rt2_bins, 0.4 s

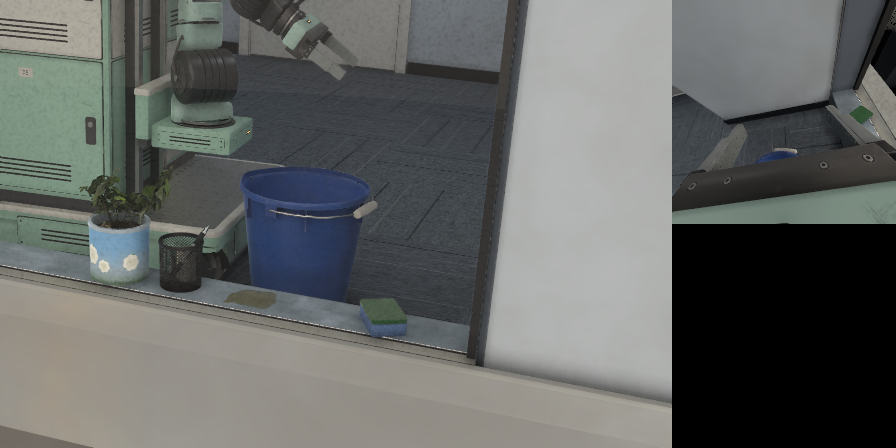R 571 -306 544, 84 1 -54, -2 -100 -5, 110. Camera 936 -2161 871, -18 93 -33, 98 21 6

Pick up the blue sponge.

0 147 91 85 136 147 89 0
